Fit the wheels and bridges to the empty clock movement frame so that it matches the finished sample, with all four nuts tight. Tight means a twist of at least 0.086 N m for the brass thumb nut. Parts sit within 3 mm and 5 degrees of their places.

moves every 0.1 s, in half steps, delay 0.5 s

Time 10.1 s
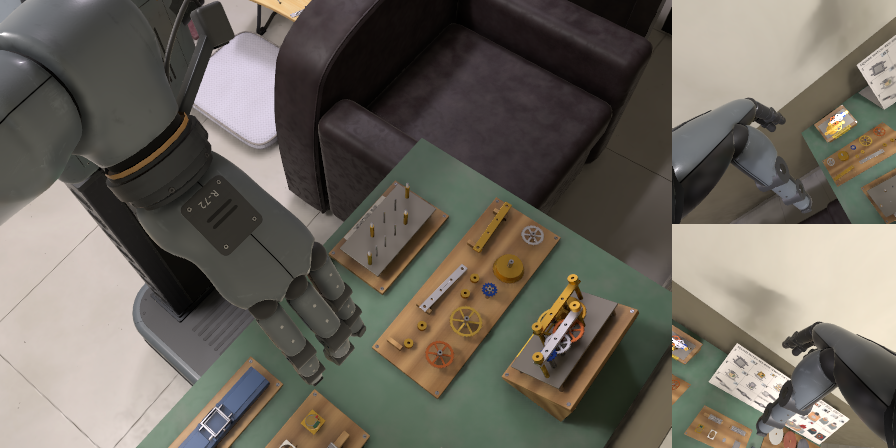C562 R483615297499600500575500433096t517487622i529606623m506607625r482607621e396622311 L542636409499600500425499566096t517513622i529394623m506393625r487460567e512662475

hold
R499512505502500499500t500505501i499495501m500494500r500495500 L502512496500502500500t500495502i499505501m500506500e495498515
R497530511503498498500t500510502i499489501m500489500r501489500 L505528493500506500500t500489502i499511501m500511500e487500533
R498556520507496496500t500510501i499488501m500488500r501488500 L509554488500512500500t500489502i499511501m500512500e480506549
R496576528510494497500t500512500i499488500m500488500r501489500 L511576480499518498500t500489500i499512500m500512500e475514556
R494592534511494496500t500511500i499488500m500488500r501488500 L515592475499522498500t500490500i499512500m500512500
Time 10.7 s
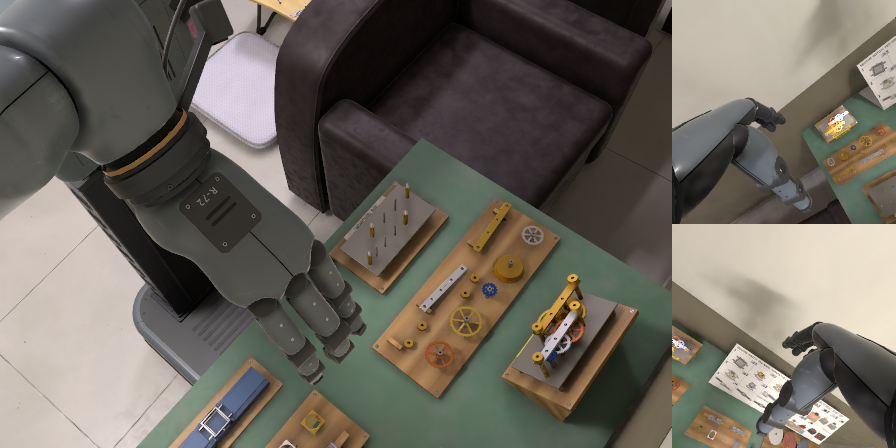C562 R483615297499600500575500433096t517487622i529606623m506607625r482607621e396621311 L542636408499600500425499566096t517513622i529394623m506393625r487460567e513661475

R493602536513494495500t500512500i499489500m500488500r501488500 L516602472498522501500t500490500i499510500m500511500e488554519
R495602535515492494500t500514500i499489500m500488500r501488500 L516604472498522501500t500495500i500504500m500505500
R495602535514492496500t500513500i499488500m500488500r501488500 L516604472499524498500t500496500i500502500m500503500
R493600536514494496500t500511500i499489500m500488500r501488500 L516602472499524498500t500497500e489566497
